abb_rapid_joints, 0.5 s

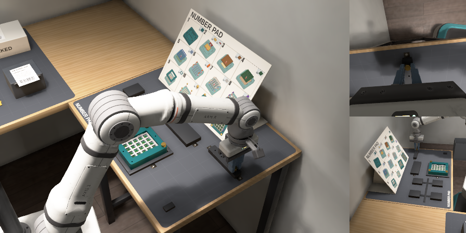R joints -3 23 92 0 66 82, 601 25 30, -1 0 -100, -98 -18 1, 14. Torso joints 252. Camera 134 -634 985, 27 67 -69, 93 -38 0
MoveAbsJ [-2.7,23.2,91.8,-0.3,65.5,82.3], vmax, fine, tool0;
g_MoveTo 14.5;
Set_torso [252.1];

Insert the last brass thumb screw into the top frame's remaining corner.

MoveAbsJ [-3.0,21.0,89.7,-0.3,69.7,76.1], vmax, fine, tool0;
g_MoveTo 7.4;
